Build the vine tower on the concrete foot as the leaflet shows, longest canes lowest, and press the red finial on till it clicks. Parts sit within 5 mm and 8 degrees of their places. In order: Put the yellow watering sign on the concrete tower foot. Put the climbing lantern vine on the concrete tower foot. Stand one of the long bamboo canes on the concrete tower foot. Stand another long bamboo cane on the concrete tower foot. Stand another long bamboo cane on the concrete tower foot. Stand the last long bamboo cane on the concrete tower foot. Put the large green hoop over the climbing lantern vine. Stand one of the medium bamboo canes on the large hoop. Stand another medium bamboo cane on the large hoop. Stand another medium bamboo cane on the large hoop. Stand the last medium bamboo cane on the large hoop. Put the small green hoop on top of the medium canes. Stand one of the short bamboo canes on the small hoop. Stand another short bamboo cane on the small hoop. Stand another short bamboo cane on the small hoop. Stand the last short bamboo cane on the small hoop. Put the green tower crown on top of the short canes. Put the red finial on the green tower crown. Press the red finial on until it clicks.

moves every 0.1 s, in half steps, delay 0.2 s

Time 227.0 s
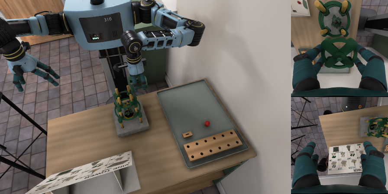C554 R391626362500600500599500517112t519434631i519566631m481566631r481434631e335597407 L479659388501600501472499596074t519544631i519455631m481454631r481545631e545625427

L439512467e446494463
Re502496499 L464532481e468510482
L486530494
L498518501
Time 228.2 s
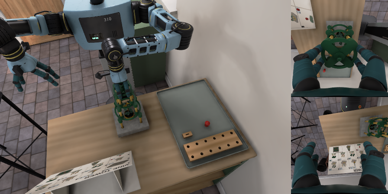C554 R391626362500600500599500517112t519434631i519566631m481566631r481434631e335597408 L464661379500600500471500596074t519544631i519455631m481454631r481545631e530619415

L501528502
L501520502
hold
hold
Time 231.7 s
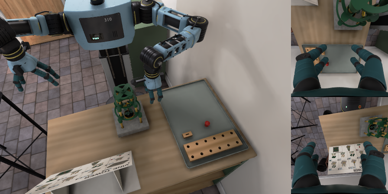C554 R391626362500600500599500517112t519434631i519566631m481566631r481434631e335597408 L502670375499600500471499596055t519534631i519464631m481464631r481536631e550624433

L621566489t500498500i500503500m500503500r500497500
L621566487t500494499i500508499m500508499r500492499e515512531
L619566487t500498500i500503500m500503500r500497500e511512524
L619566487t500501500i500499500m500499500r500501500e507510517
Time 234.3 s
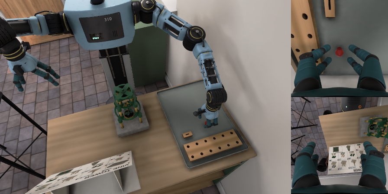C554 R391626362500600500599500517112t519434631i519566631m481566631r481434631e335597408 L569720367500600500471500596042t519529631i519471631m481471631r481529631e550641438

L499554502
L499552502
L497534503
L497516503
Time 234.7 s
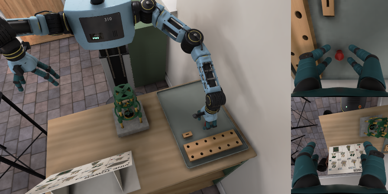C554 R391626362500600500599500517112t519434631i519566631m481566631r481434631e335597408 L569726367500600500471499596042t519529631i519471631m481471631r481529631e548643436

hold
Lt500494500i500506500m500506500r500494500
Lt500488500i500512500m500512500r500488500
Lt500488500r500488500
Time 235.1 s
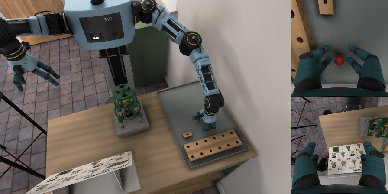C554 R391626362500600500599500517112t519434631i519566631m481566631r481434631e335597408 L569730367500600500471500596042t519529631i519471631m481471631r481529631e546646435

Lt500498499i500504499m500504499r500496499
Lt500496499i500507498m500508498r500492498
Lt500494497i500511496m500513495r500487495
Lt500493498m500513496
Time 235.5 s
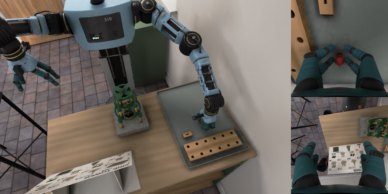C554 R391626362500600500599500517112t519434631i519566631m481566631r481434631e335597408 L569730367500600500471500596022t519519630i519481631m481479631r481521631e546646435

hold
Li500503499r500488496
Li500501500
hold
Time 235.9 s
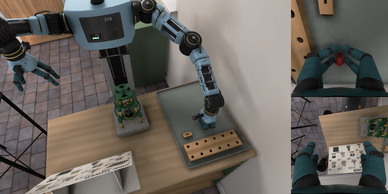C554 R391626362500600500599500517112t519434631i519566631m481566631r481434631e335597408 L569730367500600500471500596005t519513628i519492627m481481631r481519631e546646435

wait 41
L495472504e512480505
L488442503
L468410505
L444394507
L420390510
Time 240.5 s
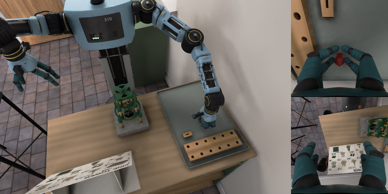C554 R391626362500600500599500517112t519434631i519566631m481566631r481434631e335597408 L568724367500600500471500596005t519513628i519492627m481481631r481519631e548643436

L404394513
L394404513
L387410513
L383416514
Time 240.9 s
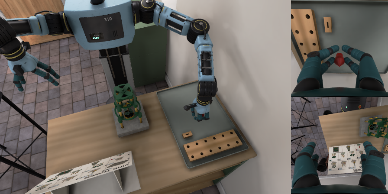C554 R391626362500600500599500517112t519434631i519566631m481566631r481434631e335597408 L554706369501600499471501596005t519513628i519492627m481481631r481519631e555635444

L381418513e496478485
L381420513e491478476
L379424513e487478470
L377424514e484478465
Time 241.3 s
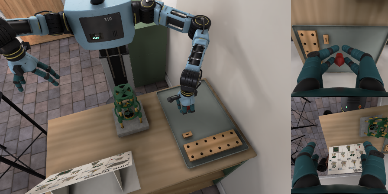C554 R391626362500600500599500517112t519434631i519566631m481566631r481434631e335597408 L535692371501600499471501596005t519513628i519492627m481481631r481519631e556631445

L377424514
L377422514
L379424513
L380424515
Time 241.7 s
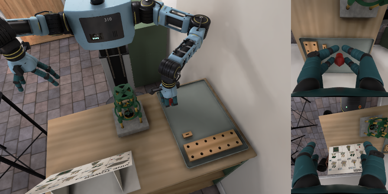C554 R391626362500600500599500517112t519434631i519566631m481566631r481434631e335597408 L514679373501600500471501596005t519513628i519492627m481481631r481519631e554627440

L380424515
L380424515
L379424513
L379426513e428462437
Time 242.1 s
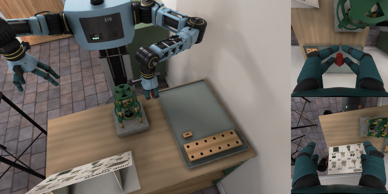C554 R391626362500600500599500517112t519434631i519566631m481566631r481434631e335597408 L493666375501600500471500596005t519513628i519492627m481481631r481519631e547624430

L380430515e424450443
L385446514e427444454
L398466514e431454463
L428496510e451480474
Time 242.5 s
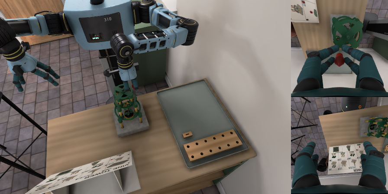C554 R391626362500600500599500517112t519434631i519566631m481566631r481434631e335597408 L472653377501600500471500596005t519513628i519492627m481481631r481519631e536617419

L458518508
L485522504
hold
hold
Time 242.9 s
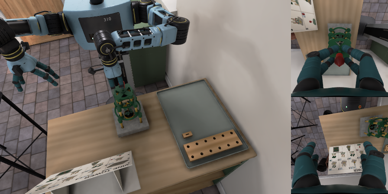C554 R390626362500600500599500517112t519434631i519566631m481566631r481434631e335597408 L460653378501600500471500596005t519513628i519492627m481481631r481519631e526612414

hold
hold
hold
hold
L505500503
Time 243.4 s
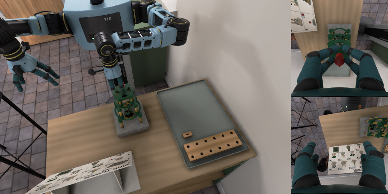C554 R390626362500600500599500517112t519434631i519566631m481566631r481434631e335597408 L459654378500600500471500596005t519513628i519492627m481481631r481519631e526613414

L505500505
hold
hold
hold
L501506502
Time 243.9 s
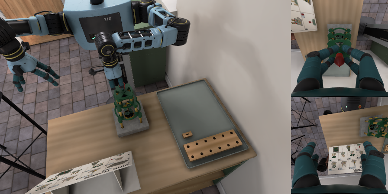C554 R391626362500600500599500517112t519434631i519566631m481566631r481434631e335597408 L460654378500600500471500596005t519513628i519492627m481481631r481519631e526613414

L500514500498502499500
L501522502
L501524502
L501518504
hold
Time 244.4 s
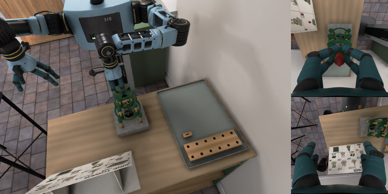C554 R391626362500600500599500517112t519434631i519566631m481566631r481434631e335597408 L460656378501600499472501596005t519513628i519492627m481481631r481519631e526614414

hold
hold
L502498501t500501500i500499500m500511496r500489496
L502496501t500513505i500487506m500499502r500501502
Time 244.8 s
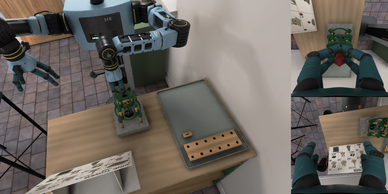C554 R391626362500600500599500517112t519434631i519566631m481566631r481434631e335597408 L460658378501600499472501596005t519513628i519492627m481481631r481519631e527615414

Lt500532507i500462508m500473505r500527505
Lt500549503i500446504m500460502r500540502
Lt500540498i500454498m500458498r500542498
Lt500524495
L510502506i500488496
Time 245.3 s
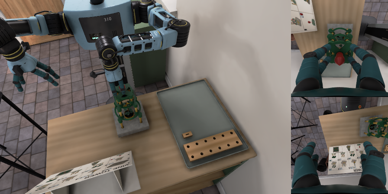C554 R391626362500600500599500517112t519434631i519566631m481566631r481434631e335597408 L460658378501600499472501596063t519542636i519462636m481462635r481538635e527615414

L521504509
L529504513
L529506513502498501500
L519522509i500499500
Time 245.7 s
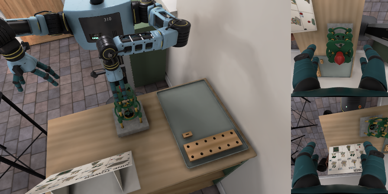C554 R390626362500600500599500517112t519434631i519566631m481566631r481434631e335597408 L461658379501600499472501596112t519566631i519435631m481435631r481565631e528615414

L510542506
L502562501500500500500
L501572502
L501564502
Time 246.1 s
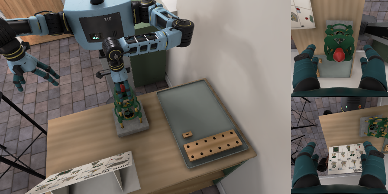C554 R391626362500600500599500517112t519434631i519566631m481566631r481434631e335597408 L465662380500600500471500596112t519566631i519434631m481434631r481565631e531617416

L501550504
L501532504
L501526504
L501522502
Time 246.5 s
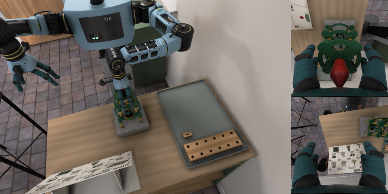C554 R391626362500600500599500517112t519434631i519566631m481566631r481434631e335597408 L465673380500600500471500596112t519566631i519434631m481434631r481566631e532622416

L501522502
L502522501
L502520501
hold
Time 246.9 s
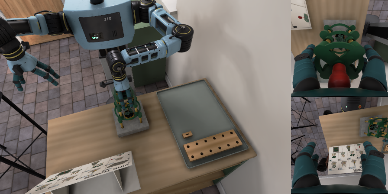C554 R390626362500600500599500517112t519434631i519566631m481566631r481434631e335597408 L465676380500600500471500596112t519566631i519434631m481434631r481566631e532624416

hold
L502494501e499490498
L502466501
L502430501
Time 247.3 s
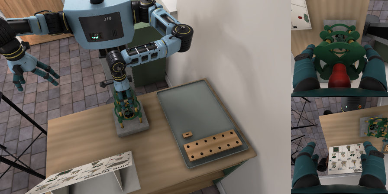C554 R390626362500600500599500517112t519434631i519566631m481566631r481434631e335597407 L464676380500600499471500596112t519566631i519434631m481434631r481566631e532624416

L501400502
L500386506
L502388506
L508398508
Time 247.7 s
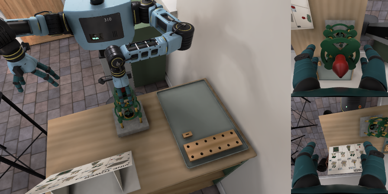C554 R391627361500600500599500517112t519434631i519566631m481566631r481434631e335597408 L465667379500600500471500596112t519566631i519434631m481434631r481566631e532619416

L523416508e506446515
L552440516e532454533
L580462525e558470550
L601482534e571498559
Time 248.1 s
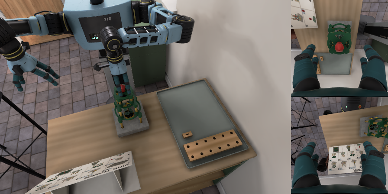C554 R390626362500600500599500517112t519434631i519566631m481566631r481434631e335597408 L466649380500600500471500596112t519566631i519434631m481434631r481566631e531611417

L606492537e572510565
L596500531e560512560
L576500526
L546500516
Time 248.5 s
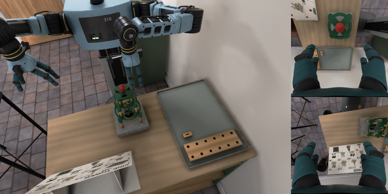C554 R391626362500600500599500517112t519434631i519566631m481566631r481434631e335597408 L481644385500600499471501596112t519566631i519434631m481434631r481566631e542608427

L521500509
hold
hold
hold
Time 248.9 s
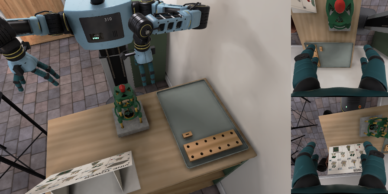C554 R391626362500600500599500517112t519434631i519566631m481566631r481434631e335597408 L491644388500600500471500596112t519566631i519434631m481434631r481566631e549610434

hold
hold
hold
hold
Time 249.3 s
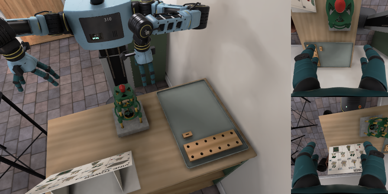C554 R391626362500600500599500517112t519434631i519566631m481566631r481434631e335597408 L491644388500600500471500596112t519566631i519434631m481434631r481566631e549610434

hold
hold
hold
hold
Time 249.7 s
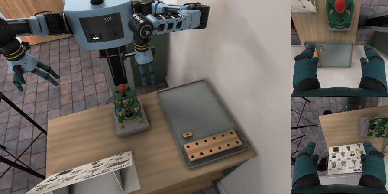C554 R391626362500600500599500517112t519434631i519566631m481566631r481434631e335597408 L491644388500600500471500596112t519566631i519434631m481434631r481566631e549610434

hold
hold
hold
hold
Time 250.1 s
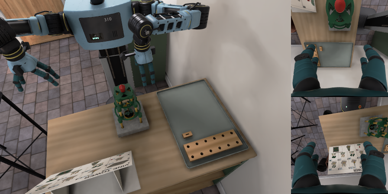C554 R391626362500600500599500517112t519434631i519566631m481566631r481434631e335597408 L491644388500600500471500596112t519566631i519434631m481434631r481566631e549610434

done
